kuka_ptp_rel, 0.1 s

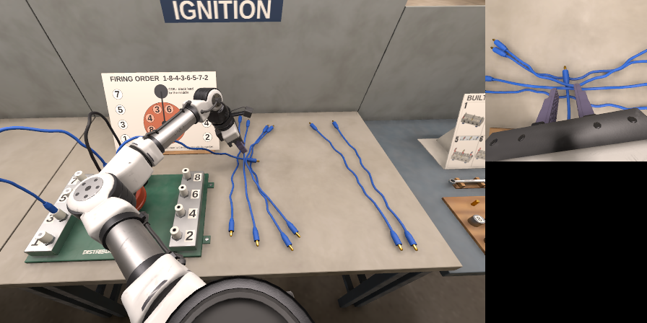R joints -52 81 84 88 -99 -76 -136, 821 -17 100, 9 -43 -90, -98 -21 0, 28. Torso joints 662. Base. Head -2 47. Camera 250 -2 633, 68 -2 -73, -3 -100 0

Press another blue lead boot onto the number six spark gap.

PTP_REL {A1 0.02, A2 -0.06, A3 0.03, A4 -0.01, A5 0.06, A6 0.03, A7 0.00}
